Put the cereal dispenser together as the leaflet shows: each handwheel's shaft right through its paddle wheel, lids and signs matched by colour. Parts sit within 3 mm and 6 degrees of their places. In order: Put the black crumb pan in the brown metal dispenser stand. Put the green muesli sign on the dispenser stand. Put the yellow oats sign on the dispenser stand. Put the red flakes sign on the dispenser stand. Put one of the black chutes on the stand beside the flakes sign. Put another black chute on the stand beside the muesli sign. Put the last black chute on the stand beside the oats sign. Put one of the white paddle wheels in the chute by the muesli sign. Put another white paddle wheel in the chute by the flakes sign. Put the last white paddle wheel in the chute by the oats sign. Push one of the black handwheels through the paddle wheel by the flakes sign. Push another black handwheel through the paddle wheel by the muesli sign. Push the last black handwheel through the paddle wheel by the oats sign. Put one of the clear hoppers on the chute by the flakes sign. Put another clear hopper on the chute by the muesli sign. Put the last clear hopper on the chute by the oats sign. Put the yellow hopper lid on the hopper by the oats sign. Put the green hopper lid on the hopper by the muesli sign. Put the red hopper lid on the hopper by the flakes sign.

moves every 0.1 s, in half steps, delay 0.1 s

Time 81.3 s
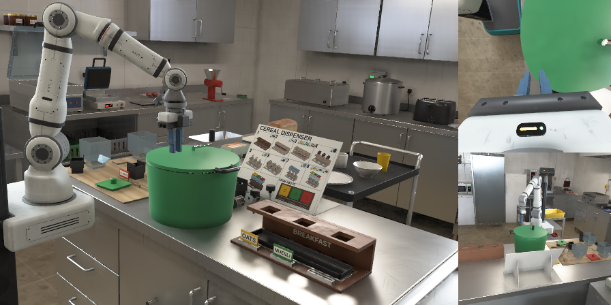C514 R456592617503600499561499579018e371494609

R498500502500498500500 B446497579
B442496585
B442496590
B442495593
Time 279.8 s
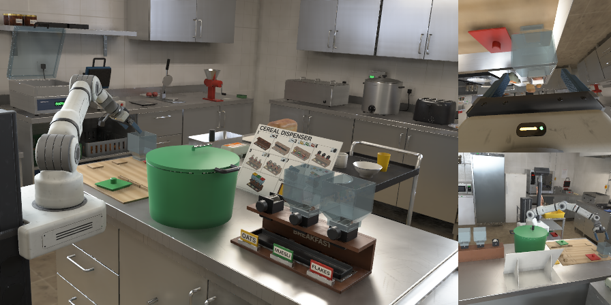C514 R390617813551570550430499571110e365555693

R526538526500502500500
R526534524
R524530520
R524530520
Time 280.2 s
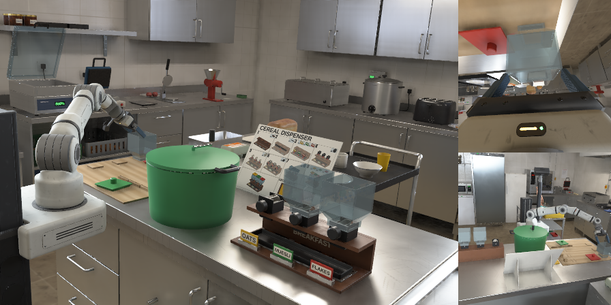C514 R395624817551570550431500572110e368566697

R522530522
R520526518
R511514511
hold
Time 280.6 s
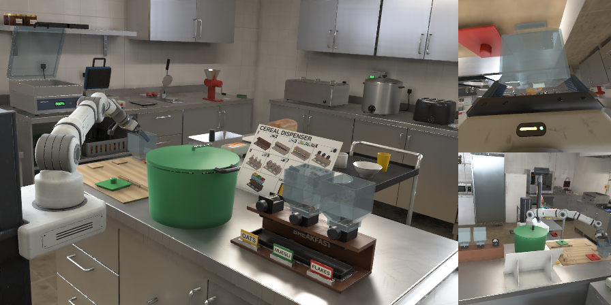C514 R398629821551570550431499572110e370577700

R500500500
R500498500500500498460
R500498500500500500460
R500500500500500500460
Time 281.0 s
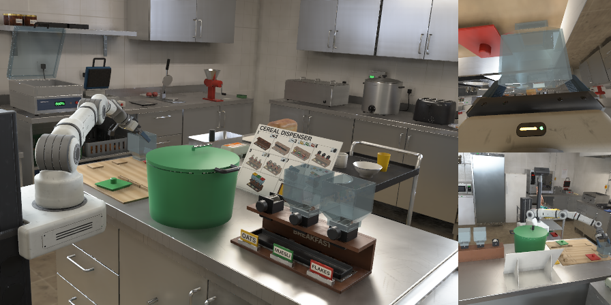C514 R398629821551570550431500572104e370578700

R500500498500500500460
R500500500500500500490
R500500500500500500490
R500500500500500500490
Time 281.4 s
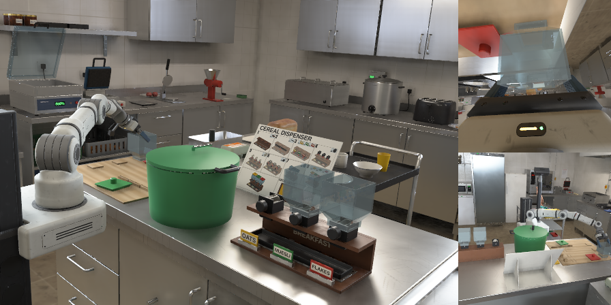C514 R398629821551570550431500572104e370578700

hold
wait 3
R502484498
R504468496
R513456485
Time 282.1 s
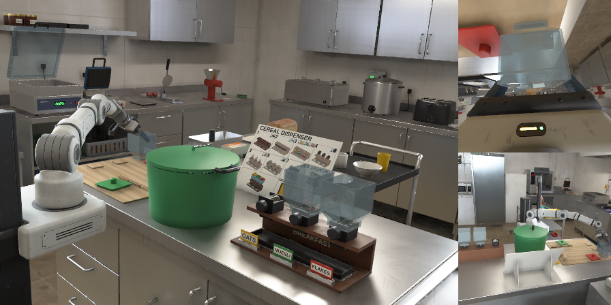C514 R398628821551570550431500572104e370575699

R524460470
R542458446
R558454423
R572446406
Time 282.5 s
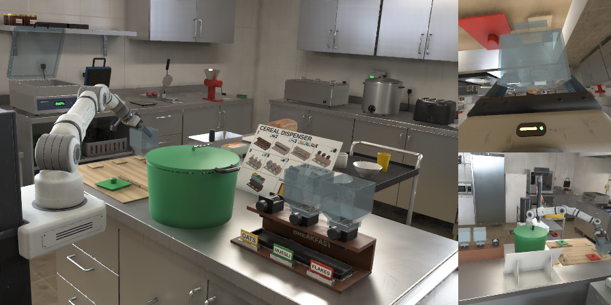C514 R404620814551570550430500572104e374553693

R580446397
R582446397
R581446395
R581444395498500500500
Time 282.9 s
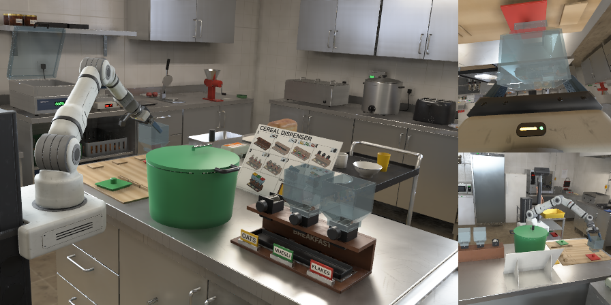C514 R420609794551569550430499572104e381530678

R583446395
R585446396
R585448396
R586448398
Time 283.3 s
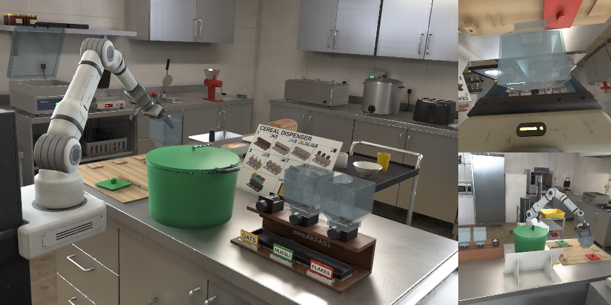C514 R435600775551570550430500572104e386518665

R586448398
R586448398
R585448396
R588446398
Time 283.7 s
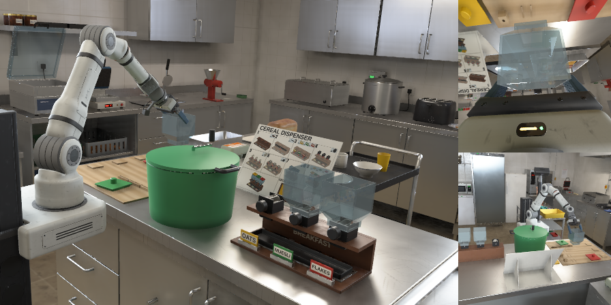C514 R454589752551570550430500572104e391506645

R588448398500500500500
R587450396
R587454394498500498500
R587454392
